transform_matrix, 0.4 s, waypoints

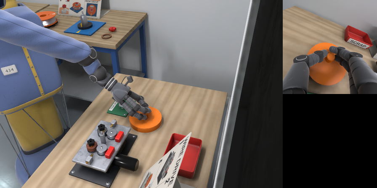R 752 337 55, 70 41 -58, 63 -73 25, 10, tips 0 -18 176, 15 7 174, -15 23 179. Base. Camera 1440 -159 809, -65 45 -61, 61 79 -6
matrix: 0.324 0.632 0.704 0.752 0.541 -0.734 0.410 0.337 0.776 0.248 -0.580 0.055; gripper: 0.010; thumb: 0.000 -0.018 0.176; index: 0.015 0.007 0.174; middle: -0.015 0.023 0.179
base: 0.000 0.000 0.000

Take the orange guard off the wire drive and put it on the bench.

matrix: 0.325 0.633 0.703 0.751 0.541 -0.734 0.410 0.337 0.775 0.247 -0.581 0.051; gripper: 0.000; thumb: 0.000 -0.009 0.173; index: 0.015 0.009 0.174; middle: -0.015 0.005 0.173
